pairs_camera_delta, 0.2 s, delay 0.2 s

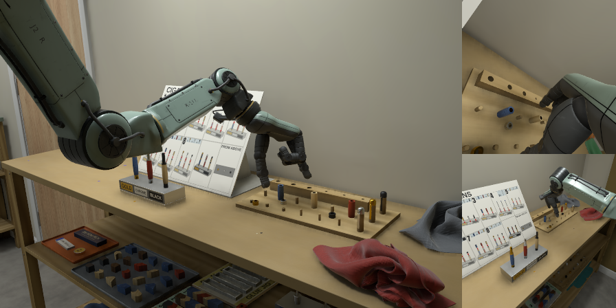R 132 52 1059, 20 98 -2, 93 -19 32, 61, tips 20 2 149, 20 112 152, 8 52 89, -13 49 80. Camera 414, -4 -97 -26

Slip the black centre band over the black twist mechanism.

position x=+14 y=+13 z=-25 rotation rx=+5.3 ry=+14.5 rz=+3.6 grip=-21 thumb thumb_x=+1 thumb_y=+17 thumb_z=-15 index index_x=+0 index_y=-10 index_z=-2 middle middle_x=-1 middle_y=+0 middle_z=-1 ring ring_x=+0 ring_y=+0 ring_z=+0
